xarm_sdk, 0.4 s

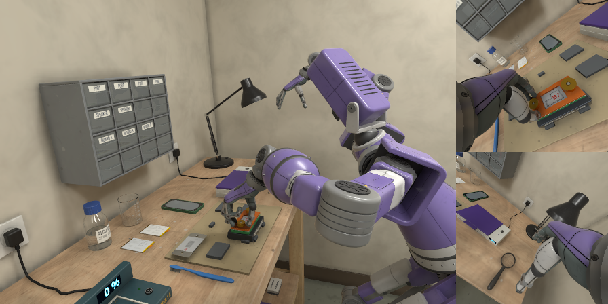R 377 -423 313, 0 0 -100, 100 0 0, 96, tips 15 -12 123, 21 106 124, 4 106 125, -13 107 122. L 472 219 65, 0 0 -100, -100 6 0, 31, tips 15 -24 124, 24 -70 126, 6 -70 125, -10 -40 66. Base. Camera 248 986 497, 30 -92 -26, -96 -29 -8
right.set_servo_cartesian([376.8, -422.8, 313.0, 180.0, 0.0, 90.0])
right.set_gripper_position(850)
right.move_thumb(14.9, -12.0, 123.1)
right.move_index(21.1, 105.6, 124.2)
right.move_middle(3.9, 106.3, 125.3)
right.move_ring(-12.6, 106.7, 121.6)
left.set_servo_cartesian([472.3, 218.5, 64.7, 179.8, 0.0, -93.3])
left.set_gripper_position(275)
left.move_thumb(14.5, -23.8, 124.3)
left.move_index(23.7, -69.9, 125.6)
left.move_middle(5.9, -69.8, 125.5)
left.move_ring(-9.8, -40.2, 65.9)
base.move(0.0, 0.0, 0.0)

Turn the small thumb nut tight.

right.set_servo_cartesian([376.9, -423.1, 312.7, 180.0, 0.0, 90.0])
left.set_servo_cartesian([473.0, 218.0, 64.9, 179.9, 0.0, -40.7])
left.move_thumb(14.8, -23.3, 124.3)
left.move_index(23.7, -70.2, 125.5)
left.move_middle(5.9, -69.8, 125.4)
left.move_ring(-9.8, -40.2, 66.0)
base.move(0.0, 0.1, 0.0)
